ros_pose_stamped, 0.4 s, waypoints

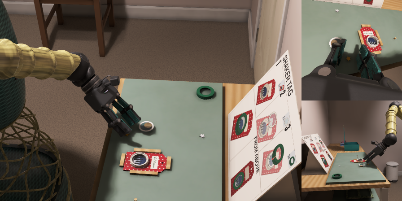R 632 -230 64, 69 -26 -68, -35 -94 -1, 42. Camera 896 -1305 1092, -13 75 -65, 99 15 -3
pose: {position: {x: 0.6322, y: -0.2299, z: 0.0640}, orientation: {x: 0.900, y: -0.166, z: 0.396, w: 0.070}}
gripper: {position: 0.0415}

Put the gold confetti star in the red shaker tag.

pose: {position: {x: 0.6340, y: -0.2304, z: 0.0548}, orientation: {x: 0.901, y: -0.167, z: 0.395, w: 0.069}}
gripper: {position: 0.0236}
